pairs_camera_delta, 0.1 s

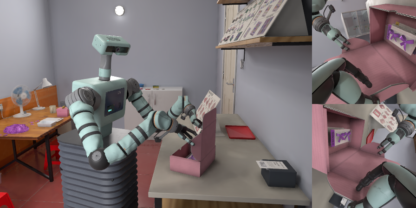R 174 167 1114, 75 62 -23, 44 -20 88, 34, tips 13 7 105, 18 39 103, 3 67 105. L 258 126 1313, 79 60 -14, 31 -20 93, 31, tips 13 -9 105, 17 -38 103, 3 -68 105. Base. Camera 573, -2 -98 -20

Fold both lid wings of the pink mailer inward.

R: position x=+3 y=-1 z=+9 rotation rx=+0.0 ry=+7.2 rz=+1.4 grip=-34 thumb thumb_x=+2 thumb_y=+30 thumb_z=-6 index index_x=-1 index_y=-14 index_z=-7 middle middle_x=+0 middle_y=-11 middle_z=-2 | L: position x=-4 y=+2 z=-8 rotation rx=-0.1 ry=-7.0 rz=-1.4 grip=-31 thumb thumb_x=+2 thumb_y=-29 thumb_z=-7 index index_x=-1 index_y=+12 index_z=-7 middle middle_x=+0 middle_y=+11 middle_z=-2 | base forward=+0 left=+0 turn_left=+0.0
